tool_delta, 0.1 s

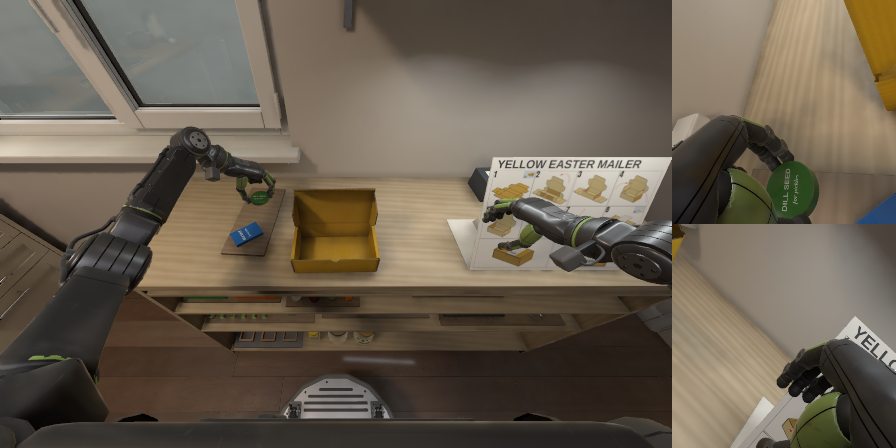R 362 389 319, -9 94 33, -23 -34 91, 50, tips 15 15 125, 21 80 125, 4 79 125, -13 80 121, -28 82 109. L -237 462 520, 0 100 1, -87 1 -50, 49, tips 15 -15 124, 24 -78 126, 6 -78 126, -9 -41 57, -21 -39 53. Base. Head 0 49. Camera 1408, 0 75 66, 100 0 0

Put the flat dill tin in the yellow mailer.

R500500500500500500499t500500500m500500500r501499501l500500500 L501501499500500500485t500489499i499505500m500506499r499499499l500499499 B500500500
